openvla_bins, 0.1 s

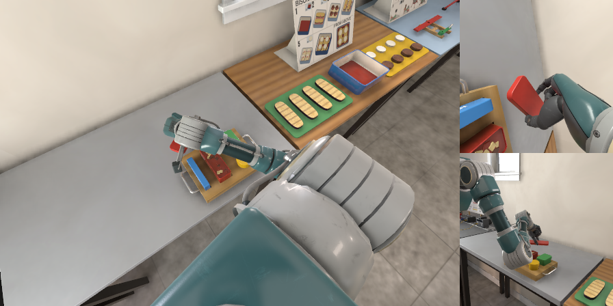R -163 -69 697, 18 1 98, -93 -33 17, 36, tips 15 11 124, 15 78 125, 6 44 63, -10 43 56, -22 42 51. Base. Camera 687, 0 -47 -88

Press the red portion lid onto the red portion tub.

134 131 125 127 122 116 53 128 128 128 128 128 128 128 128 128 128 128 128 128 128 128 128 128 128
